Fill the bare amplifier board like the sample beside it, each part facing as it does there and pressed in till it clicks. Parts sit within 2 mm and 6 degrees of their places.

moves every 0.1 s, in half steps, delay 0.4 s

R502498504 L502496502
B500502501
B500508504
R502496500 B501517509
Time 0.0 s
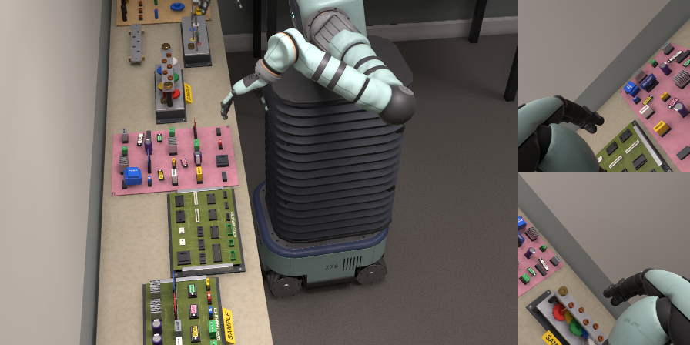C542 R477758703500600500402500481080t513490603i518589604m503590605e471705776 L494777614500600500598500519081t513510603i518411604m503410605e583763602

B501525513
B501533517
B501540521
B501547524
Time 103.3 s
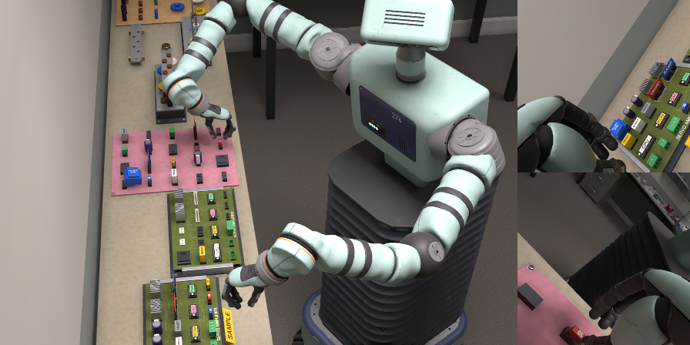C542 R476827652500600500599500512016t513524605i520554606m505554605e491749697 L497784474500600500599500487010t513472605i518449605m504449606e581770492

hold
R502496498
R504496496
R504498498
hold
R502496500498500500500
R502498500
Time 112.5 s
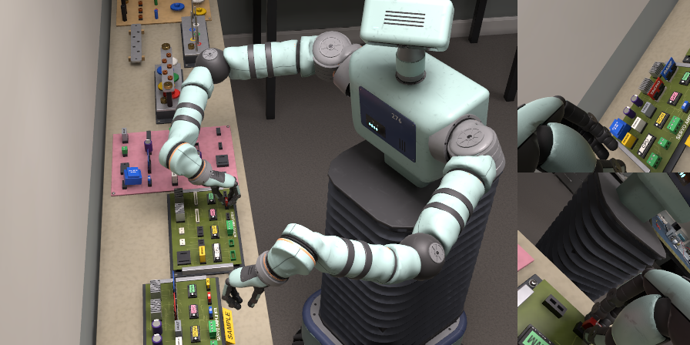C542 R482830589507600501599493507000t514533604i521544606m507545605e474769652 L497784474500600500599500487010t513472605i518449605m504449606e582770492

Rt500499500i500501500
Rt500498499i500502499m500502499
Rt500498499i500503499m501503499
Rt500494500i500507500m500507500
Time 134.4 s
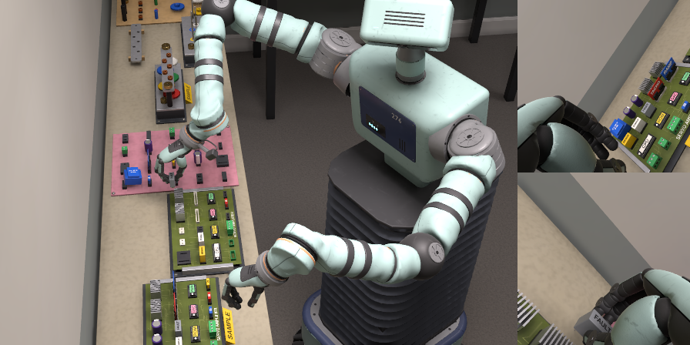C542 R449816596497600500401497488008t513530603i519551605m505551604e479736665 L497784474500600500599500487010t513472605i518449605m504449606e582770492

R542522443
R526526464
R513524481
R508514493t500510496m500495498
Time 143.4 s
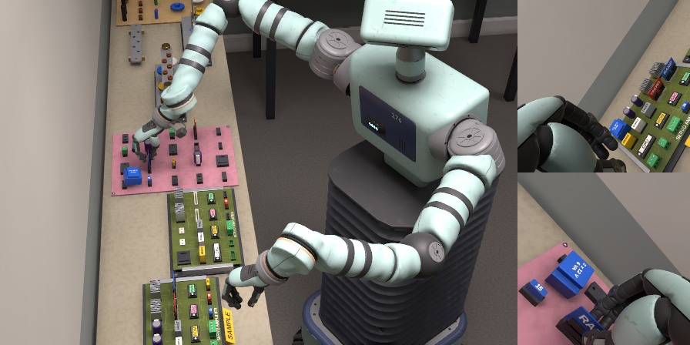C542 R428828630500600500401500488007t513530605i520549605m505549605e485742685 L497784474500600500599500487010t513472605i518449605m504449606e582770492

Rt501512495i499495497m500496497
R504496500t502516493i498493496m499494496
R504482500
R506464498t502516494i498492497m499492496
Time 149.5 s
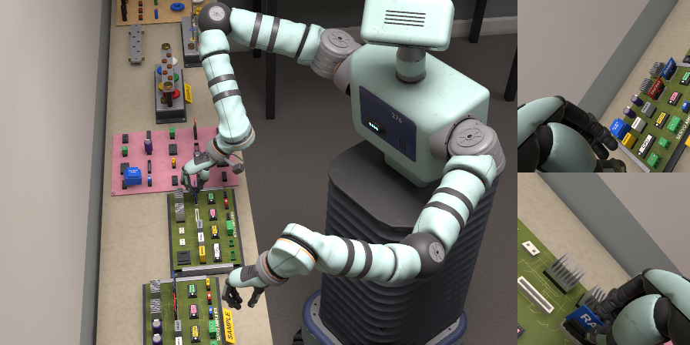C542 R462826596492600499401492488000t512534604i520545606m505545605e477741659 L497784474500600500599500487010t513472605i518449605m504449606e582770492

Rt500498500
R500492502m501500500
R500470502t501499500
R502450500m500501500
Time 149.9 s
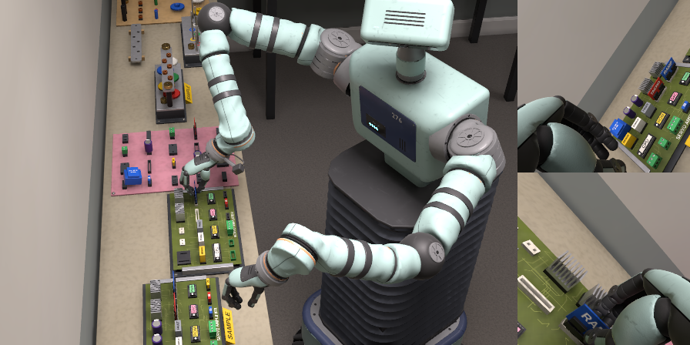C542 R463826596492600499401492488005t512531604i520549606m504549605e477741659 L497784474500600500599500487010t513472605i518449605m504449606e582770492

R504462500
R502484502
hold
hold
hold
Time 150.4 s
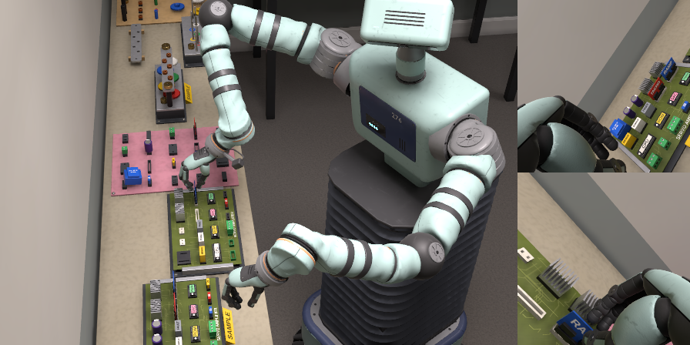C542 R462822596492600499401492488006t512530604i520549606m505549605e478738661 L497784474500600500599500487010t513472605i518449605m504449606e582770492

Rt500495501i500506501m500497498
Rt500483502i499519502m499489488
Rt500470501i497531501m499485472
Rt500466498i494532497m500490464
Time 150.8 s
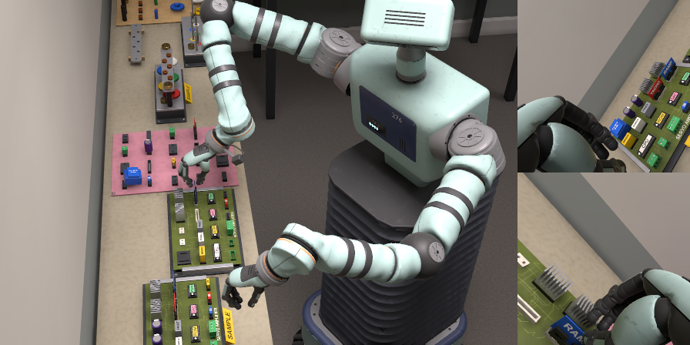C542 R462819596492600499401492488007t513530604i520549606m505549605e478737662 L497784474500600500599500487010t513472605i518449605m504449606e582770492

Rt500475497i495522496m501499471
Rt500486497i495510497m501502485
hold
hold
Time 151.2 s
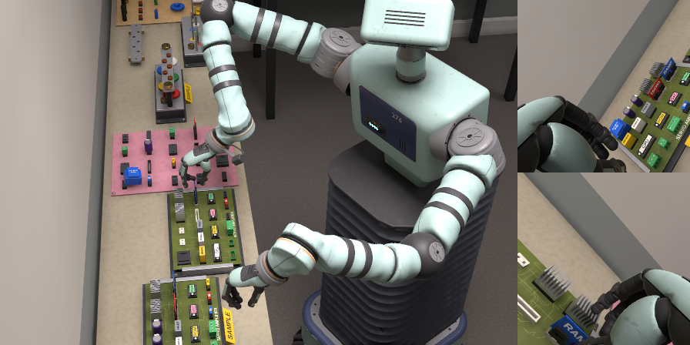C542 R462819596492600499401492488018t513520606i520561608m504542597e478737662 L497784474500600500599500487010t513472605i518449605m504449606e582770492

R489496517500508498500t500506501i499498501
R476494536500516498500t500512501i500492501
R467492550500520498500t500515501i500489501
R460494557500524498500t500512500i500488500
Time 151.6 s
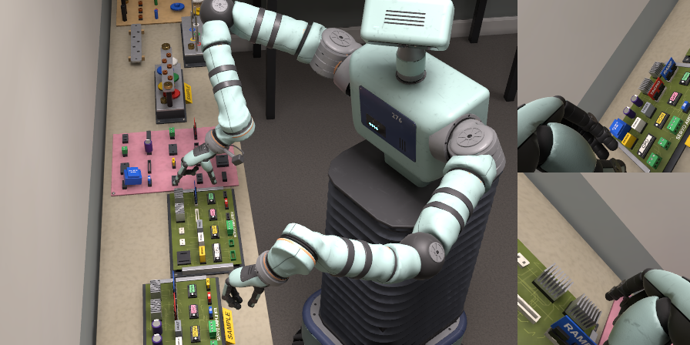C542 R462819596492600499401492488059t513490604i513588604m505536563e478737662 L497784474500600500599500487010t513472605i518449605m504449606e582770492

R456496561500528498500t500511500
R456496563502528498500t500512500i500492499
R456496565502528498500t500506500i500489500
R454496565500530498500t500504500i500489500
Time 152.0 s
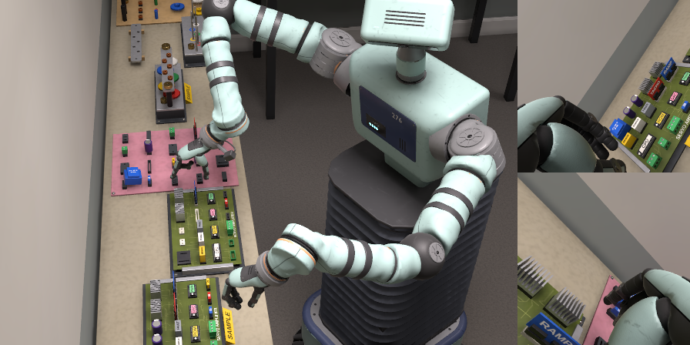C542 R458819603493600500400493498045t513501605i513581606m505536563e480737667 L497784474500600500599500487010t513472605i518449605m504449606e582770492

R454498563500530498500t500502500i500495500
R454498563500530498500t500503500i500497500
R456498563500528498500t500499500
R458500561500528498500t500509498i501489498m500500498e505500510
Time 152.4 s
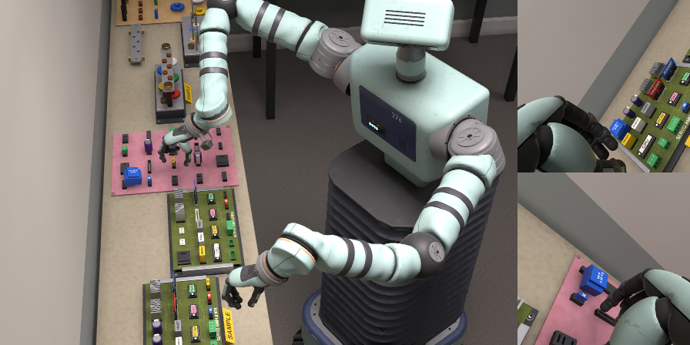C542 R448818616496600501402496519026t513513605i513569605m505536563e482737676 L497784474500600500599500487010t513472605i518449605m504449606e582770492

R462502557500526498500t500502500i500499500m500501500e502498504
R465504551500522500500t501510498i501491498m500500499
R471506542500518500500t500498501i500505501m500500501
R476508536500516500500
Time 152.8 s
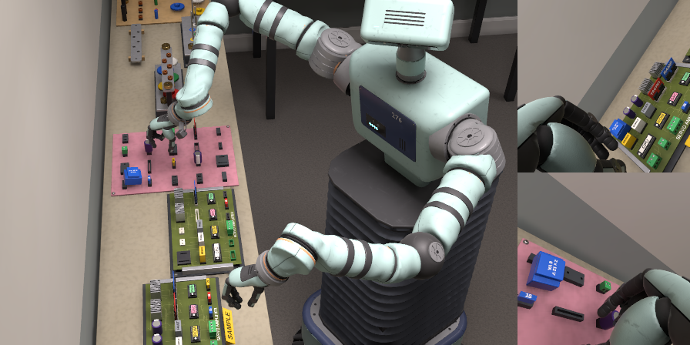C542 R437819631498600501408498540021t513515605i513562605m505536563e485738682 L497784474500600500599500487010t513472605i518449605m504449606e582770492

R482510527500512500500i499506501
R489512519500508500500
R497506508t500499500
hold
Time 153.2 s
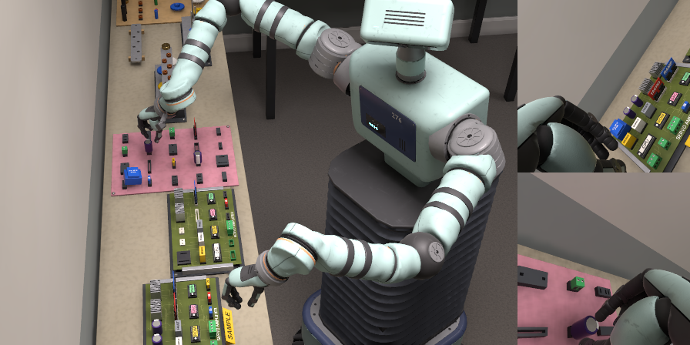C542 R429820642500600501417500555011t513522604i513556604m505536562e485739684 L497784474500600500599500487010t513472605i518449605m504449606e582770492

hold
hold
hold
R502496500
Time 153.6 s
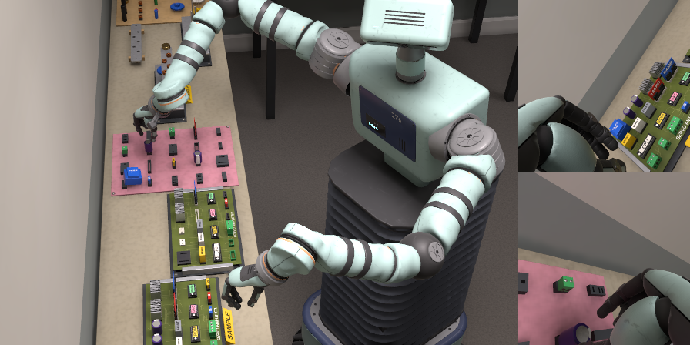C542 R426823646501600500421500561018t513518605i513561605m505536562e485740684 L497784474500600500599500487010t513472605i518449605m504449606e582770492

hold
R504496498
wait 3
R502508502500502500500
R502520504
R502524502
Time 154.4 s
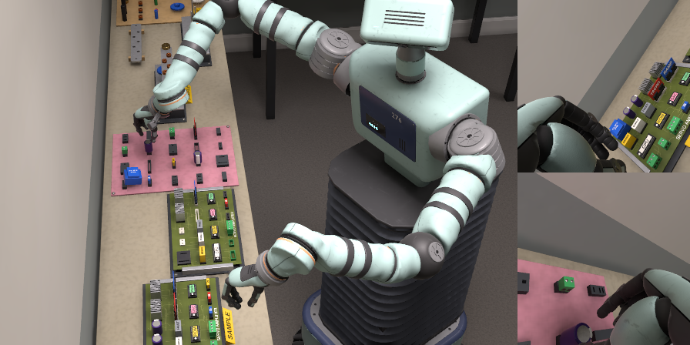C542 R426823646500600500420500561018t513518605i513562605m505536562e485740683 L497784474500600500599500487010t513472605i518449605m504449606e582770492

R502522500t500503500i500497500
R502514500t500504499
R502506502t501509499i501492499m500500498
Rt500502500i500498500m500501500
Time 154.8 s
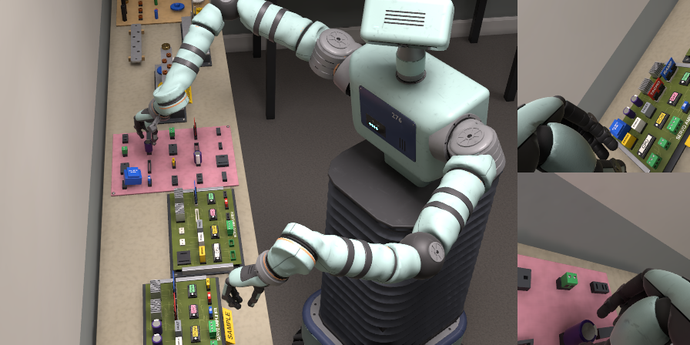C542 R426827646501600501421500561018t513518605i513562605m505536562e484741683 L497784474500600500599500487010t513472605i518449605m504449606e582770492

Rt500499500
Ri499499500m500500501
R502498500i500496500
Ri500495500
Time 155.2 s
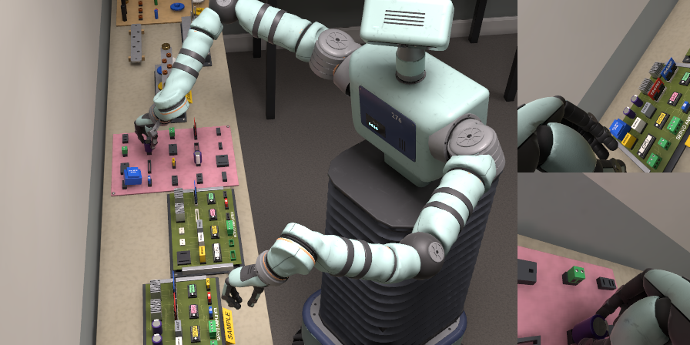C542 R426830647501600501421500561011t513523604i513556605m505536562e483743681 L497784474500600500599500487010t513472605i518449605m504449606e582770492

Ri500495500
Ri500495500
Ri500499500
Rt500505499i500496498m500500499
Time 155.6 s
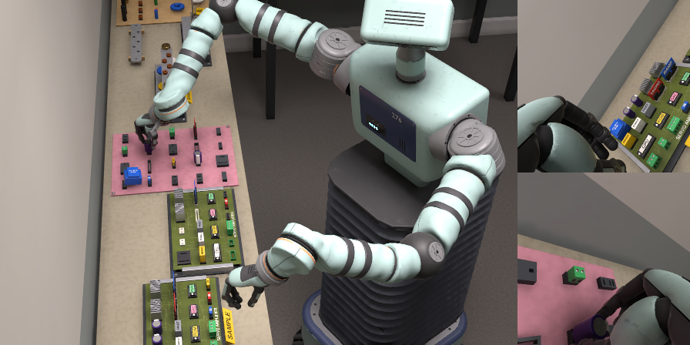C542 R426830646501600500421500561012t513521604i513556605m505537562e483743681 L497784474500600500599500487010t513472605i518449605m504449606e582770492

Rt500510498i501493497m500500497
R504494500t501512498i502490497
R504480500m500500497
R504464496m500500497
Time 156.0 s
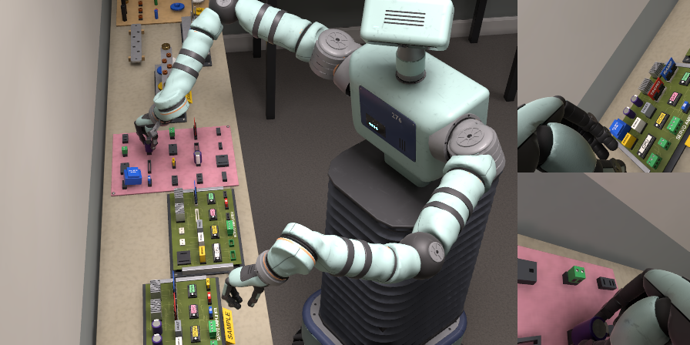C542 R426830646501600500421500561011t513520604i513552606m505537562e483743681 L497784474500600500599500487010t513472605i518449605m504449606e582770492

R509446479
R517434461m500500497
R529438434
R536452413500500502500
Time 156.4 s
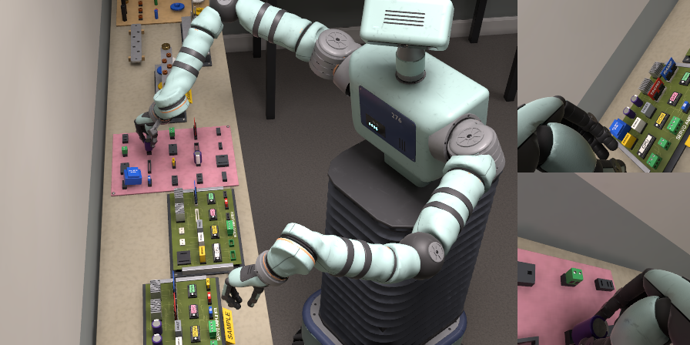C542 R426828646500600500421500561009t513522604i514552605m505537559e483743682 L497784474500600500599500487010t513472605i518449605m504449606e582770492

R537466403m500500498
R541478399
R541486399e482486413
R541490399m500501498e485490405
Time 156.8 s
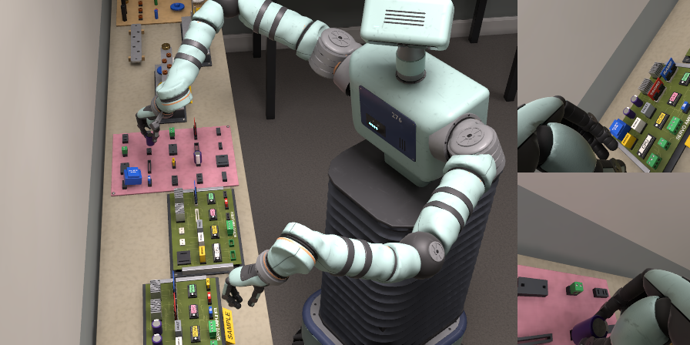C542 R431816635500600500421500561009t513523604i514552605m506537556e484738680 L497784474500600500599500487010t513472605i518449605m504449606e582770492

R541494399e487502407
R541498399502500500500
R541502401
R541508401500500502500
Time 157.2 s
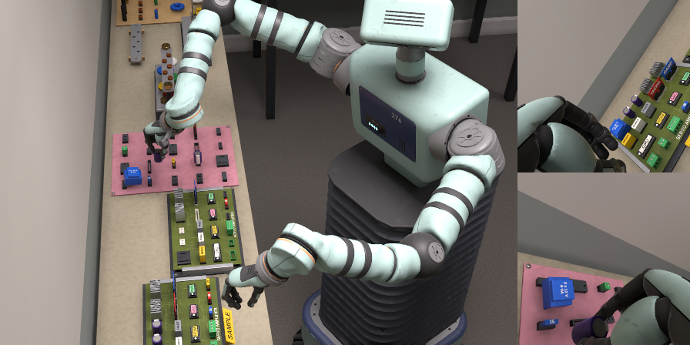C542 R439812613499600500421499561009t513523604i514552605m506537554e480735665 L497784474500600500599500487010t513472605i518449605m504449606e582770492

R539512401
R540520407
R533530424
R524536442
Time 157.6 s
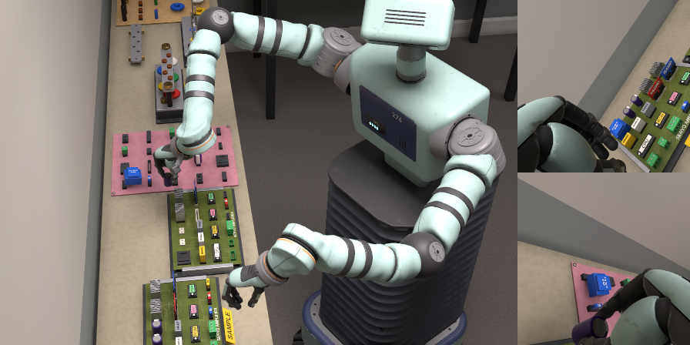C542 R447812590499600502421498562009t513523604i514552605m506538553e478735644 L497784474500600500599500487010t513472605i518449605m504449606e582770492

R514536467
R507532487
R504518498t502510498
hold
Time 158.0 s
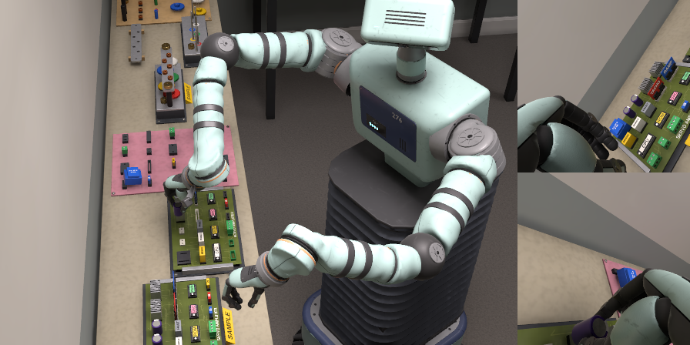C542 R454817573499600502421497562009t513523604i514552605m506538553e481741624 L497784474500600500599500487010t513472605i518449605m504449606e582770492

hold
hold
hold
R500498504
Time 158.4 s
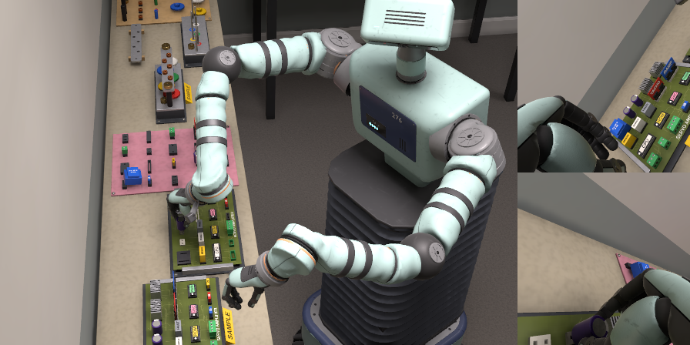C542 R456825567499600502421498561009t513523605i514552605m506538553e482746618 L497784474500600500599500487010t513472605i518449605m504449606e582770492

R500498506
hold
hold
R500496502
hold
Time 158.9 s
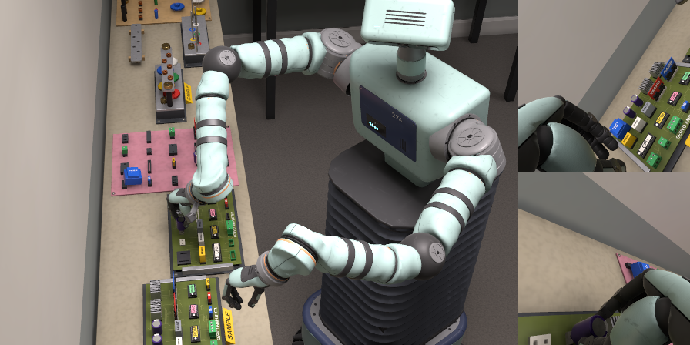C542 R456825567498600502421498561009t514523605i514552605m506538553e482746619 L497784474500600500599500487010t513472605i518449605m504449606e582770492

hold
R500502504500500498500
R500506506500498496500
R500506504
R500504502
R500506502
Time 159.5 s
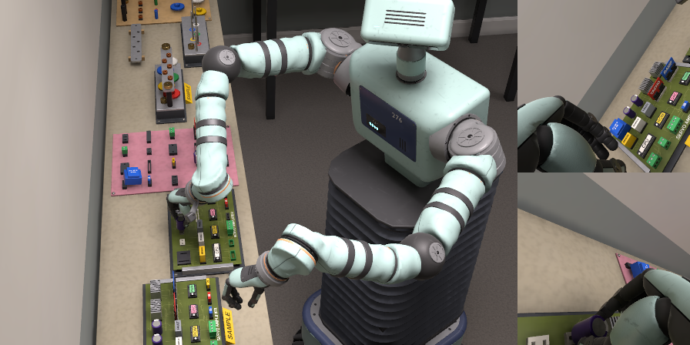C542 R456825568499600502421498561009t514523605i514552605m506538553e482746619 L497784474500600500599500487010t513472605i518449605m504449606e582770492

R502506502
hold
hold
hold
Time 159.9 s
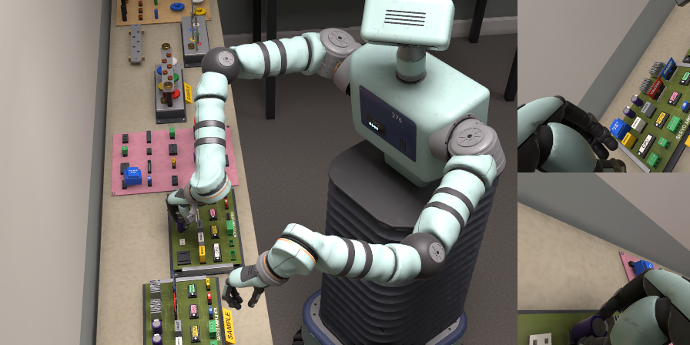C542 R455827568500600502421499561009t514523605i514552605m506538553e481747619 L497784474500600500599500487010t513472605i518449605m504449606e582770492

Rt500505499i500495499
Rt499500500i500499500
Rt500499500i500501500
Rt500498500i500501500
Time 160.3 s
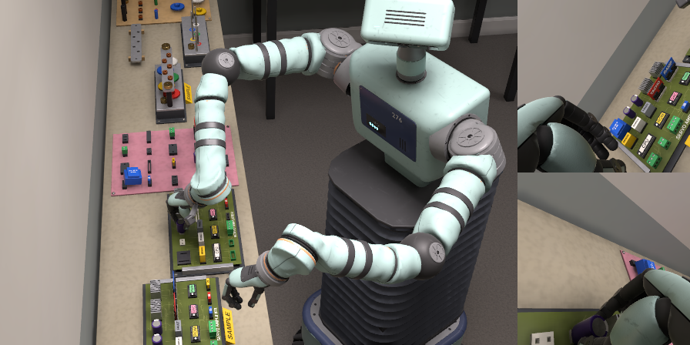C542 R455828568500600502421499561009t514523605i514552605m506538553e481748619 L497784474500600500599500487010t513472605i518449605m504449606e582770492

Rt500498500i500502500
Rt500497500i500503500
hold
Rt500499500i500504500m500499504
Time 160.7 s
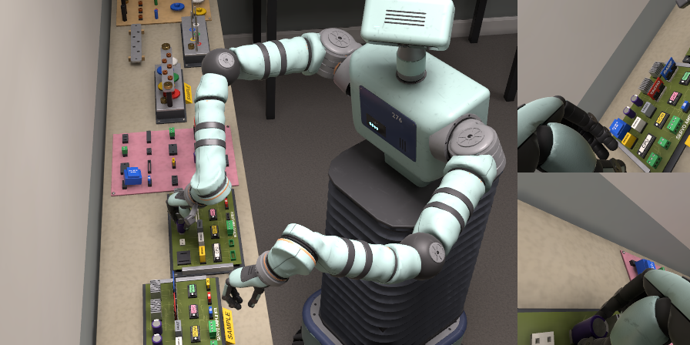C542 R455828568500600502421499561012t513521605i513553606m506538553e481748619 L497784474500600500599500487010t513472605i518449605m504449606e582770492

Rt500501500m500500505
Rm500500505
Rm500500505
Rm500499504
R500494502m500499504
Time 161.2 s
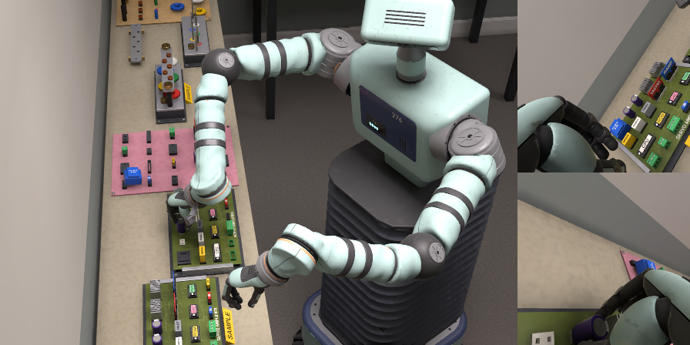C542 R455828568500600502421499561016t513519605i513557606m506538553e481748619 L497784474500600500599500487010t513472605i518449605m504449606e582770492

R500488502m500500502
R502480504
R502470504
R500472502
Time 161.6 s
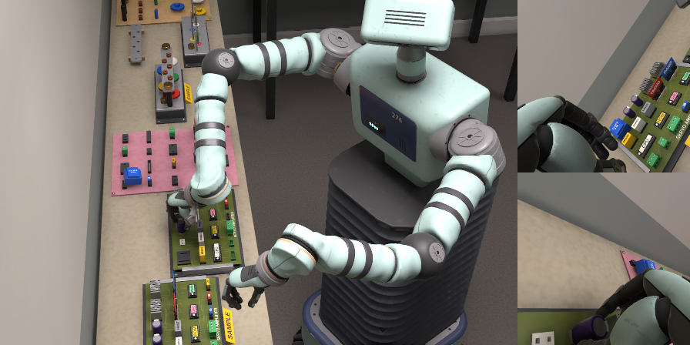C542 R455828568500600502421499561015t513520605i513559606m506537560e481748619 L497784474500600500599500487010t513472605i518449605m504449606e582770492

R502484500498500500500
hold
R500498502498500500500
R500498502t499504500i499496500
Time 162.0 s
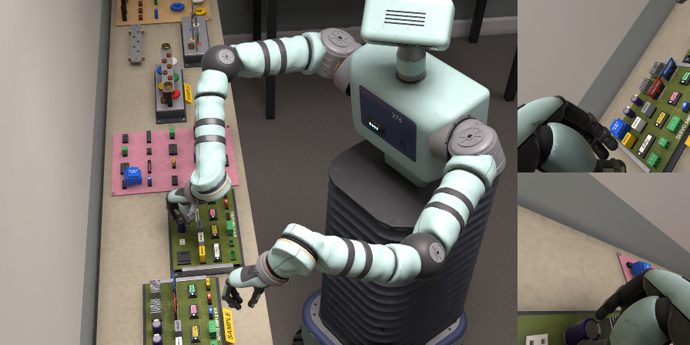C542 R455824568500600502421499561015t513520605i513559606m506537562e482745620 L497784474500600500599500487010t513472605i518449605m504449606e582770492

Rt500506500i500493500
Rt500506500
Rt500505500i501492500
Rt500505500
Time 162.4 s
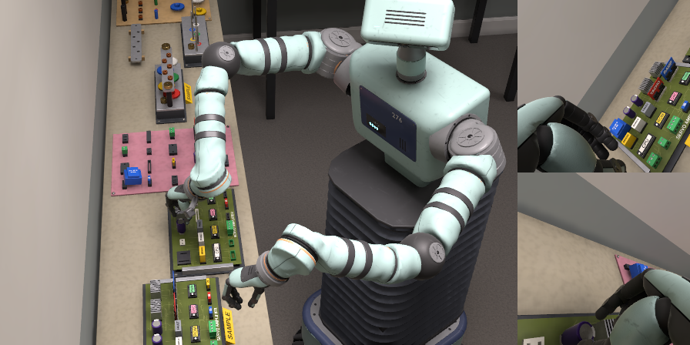C542 R455822568500600500421500561015t513520605i513559606m506537562e481745620 L497784474500600500599500487010t513472605i518449605m504449606e582770492

Rt499505500
Rt500505499i501494498
Rt500502500i500499500
R502498502t500501500i500501500
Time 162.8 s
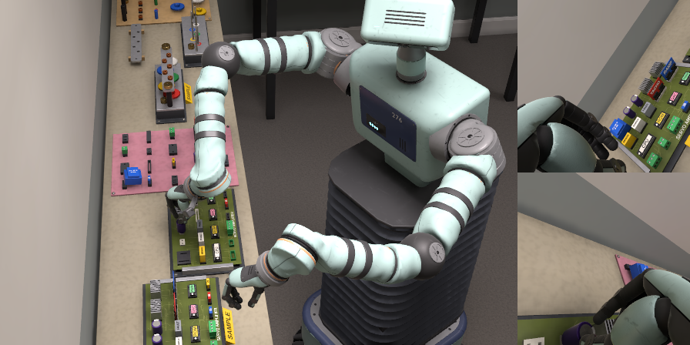C542 R455822568500600500421500561006t513526605i513552606m506537562e481745620 L497784474500600500599500487010t513472605i518449605m504449606e582770492

R502502502
R502508502
R500512502
R500516504
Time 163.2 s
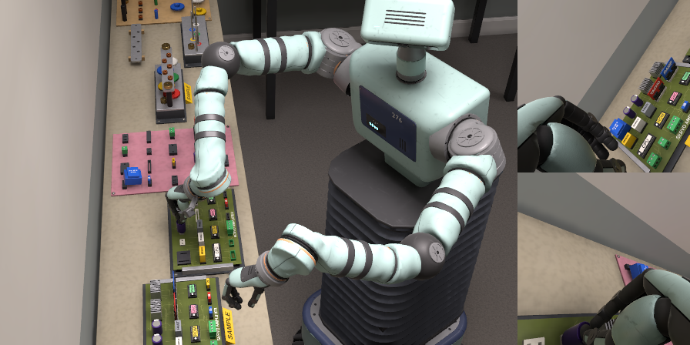C542 R455822568500600500421500561000t513531605i514546605m506537562e481745620 L497784474500600500599500487010t513472605i518449605m504449606e582770492

R502522504
R500524502i499499500
hold
hold
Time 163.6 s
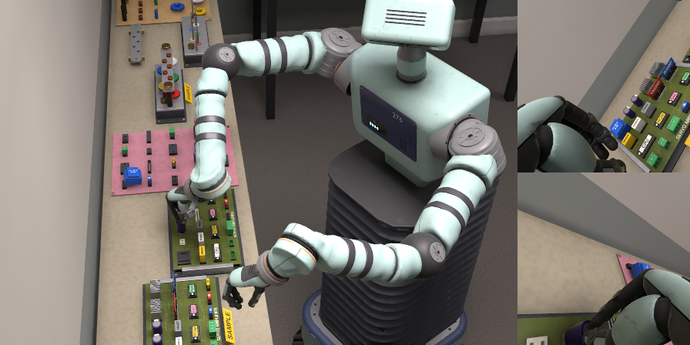C542 R455824568500600500421500561000t512531605i514548606m506537562e481745620 L497784474500600500599500487010t513472605i518449605m504449606e582770492

hold
Rt501502499
R502522504t501500499i499501499
R502508504
R502490506500504498500t501499500i499503500
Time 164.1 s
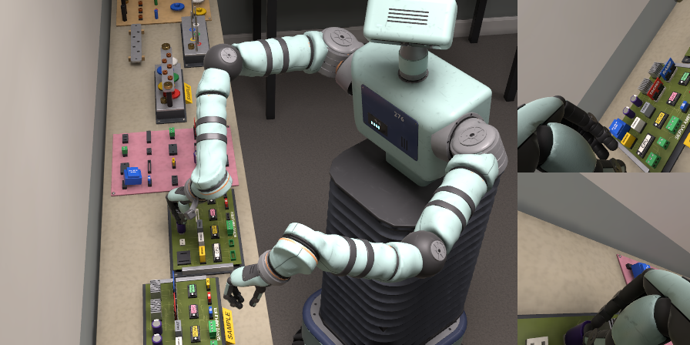C542 R455824568499600500421499561000t512530605i513548606m506537562e482746619 L497784474500600500599500487010t513472605i518449605m504449606e581770492

R504478524500514498500t502492500i499508500
R505468546500528500500t501486500i499514500
R509472572500546500500t500489500i500510500
R510484589500558500500e483498549
R509492596500564500500
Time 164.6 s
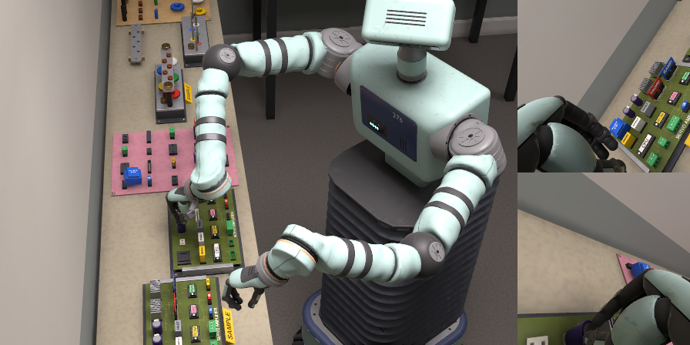C542 R455824568500600500421500562001t512530604i513549605m506537562e482745620 L497784474500600500599500487010t513472605i518449605m504449606e581770492

R507496598500566498500
R509496598502566498500
R511496599502568500500
R511496599502568500500
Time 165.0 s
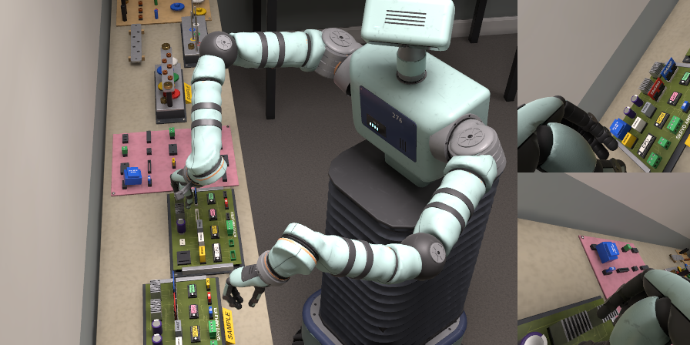C542 R457819582500600500444500583018t513518604i513561605m506537562e479742628 L497784474500600500599500487010t513472605i518449605m504449606e582770492

R509500598502566498500
R509502596502564498500
R508504592502560500500
R508506580500552500500
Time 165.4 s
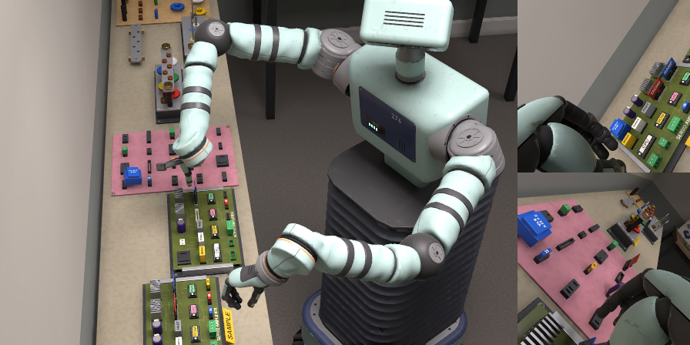C542 R458819603500600499491501600019t513517604i513561605m506537562e476742644 L497784474500600500599500487010t513472605i518449605m504449606e582770492

R506508564500544500500
R505512546502532500500
R504514530502520500500
R503508514500510500500
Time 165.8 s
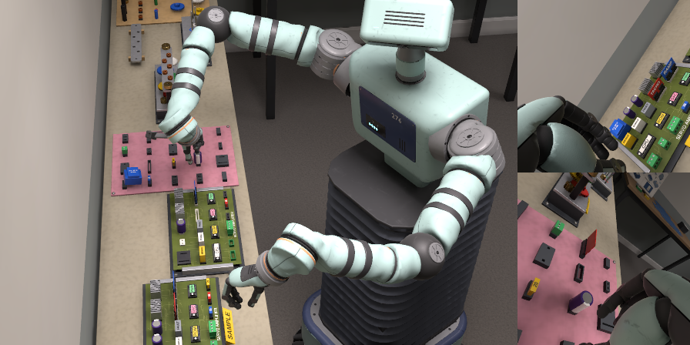C542 R460819621500600500533500594019t513517604i513561605m506537562e477744662 L497784474500600500599500487010t513472605i518449605m504449606e582770492

hold
hold
hold
hold
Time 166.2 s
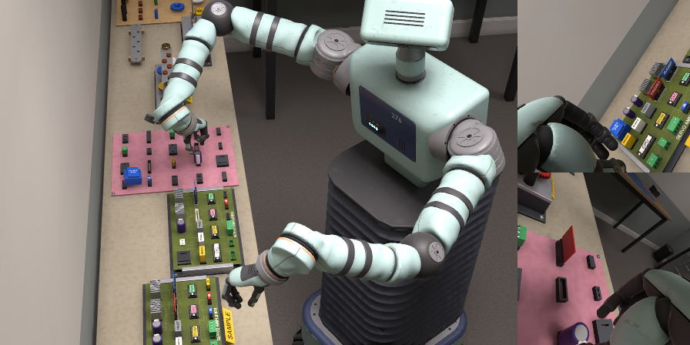C542 R461822634500600500560500580019t513517604i513561605m506537562e478746672 L497784474500600500599500487010t513472605i518449605m504449606e582770492

R504498500
hold
R504498500
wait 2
R502510500
R502522500
R502524500
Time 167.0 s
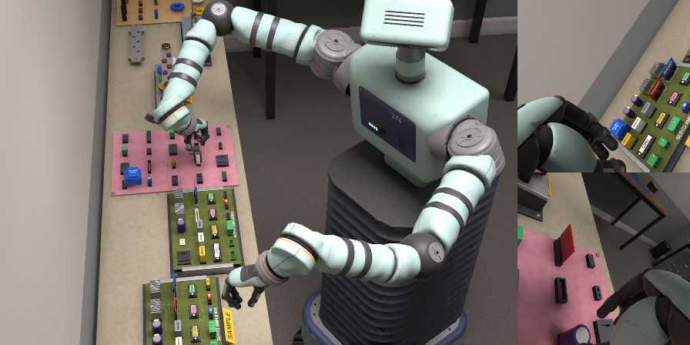C542 R462823635500600500561500579019t513517604i513561605m506537562e478747672 L497784474500600500599500487010t513472605i518449605m504449606e582770492

R502522500t500503500i500498500
R502514500
R504508502t500507499i500494499m500500498
Rt500504500i500497500m499500500
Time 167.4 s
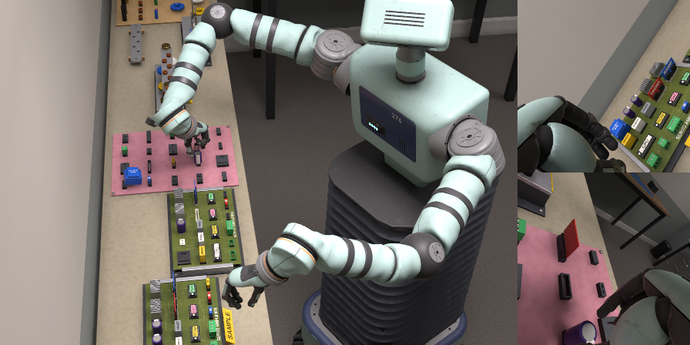C542 R462827634500600500561500579019t513517604i513561605m506537562e478748672 L497784474500600500599500487010t513472605i518449605m504449606e582770492

Rt500503500i500497500m500500501
Rt500502501i500498501
Rt500503500i500497500
Rt500504500i500496500
